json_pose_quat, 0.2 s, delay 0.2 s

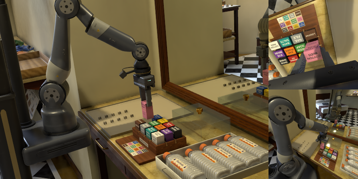R 395 -189 162, 0 -5 -100, 7 100 -5, 42. Base. Camera -308 -1479 700, 43 85 -31, 87 -48 -10
{"arm": {"position": [0.395, -0.189, 0.162], "rotation": [0.002, 0.034, 0.999, -0.025], "gripper": 0.042}, "base": [0.000, 0.000, 0.000]}

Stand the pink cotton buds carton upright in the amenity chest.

{"arm": {"position": [0.397, -0.189, 0.131], "rotation": [-0.002, 0.034, 0.999, -0.028], "gripper": 0.038}}
